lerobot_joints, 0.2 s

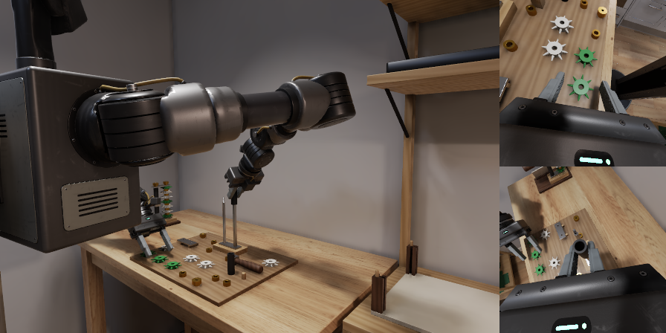R joints 101 33 -111 104 -29 0 -83, 595 -62 212, 30 64 -71, 91 -42 0, 20. L joints 78 43 -112 112 -28 8 -127, 413 105 48, -13 -70 -70, -98 18 0, 66. Torso joints 802. Base. Camera -258 -667 418, 84 53 -11, 53 -84 -2
{"right_j1.pos": 100.6, "right_j2.pos": 32.9, "right_j3.pos": -110.5, "right_j4.pos": 103.9, "right_j5.pos": -29.1, "right_j6.pos": 0.0, "right_j7.pos": -82.8, "right_grip.pos": 18, "left_j1.pos": 78.2, "left_j2.pos": 42.8, "left_j3.pos": -111.5, "left_j4.pos": 112.2, "left_j5.pos": -28.3, "left_j6.pos": 8.1, "left_j7.pos": -127.0, "left_grip.pos": 60, "t1.pos": 802.1, "forward.pos": 0.0, "left.pos": 0.0, "turn_left.pos": 0.0}

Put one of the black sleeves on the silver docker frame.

{"right_j1.pos": 100.1, "right_j2.pos": 32.8, "right_j3.pos": -111.0, "right_j4.pos": 103.6, "right_j5.pos": -28.4, "right_j6.pos": -0.2, "right_j7.pos": -83.2, "right_grip.pos": 11, "left_j1.pos": 78.1, "left_j2.pos": 42.7, "left_j3.pos": -111.6, "left_j4.pos": 112.1, "left_j5.pos": -28.2, "left_j6.pos": 8.1, "left_j7.pos": -127.1, "left_grip.pos": 60, "t1.pos": 802.4, "forward.pos": 0.0, "left.pos": 0.0, "turn_left.pos": 0.0}
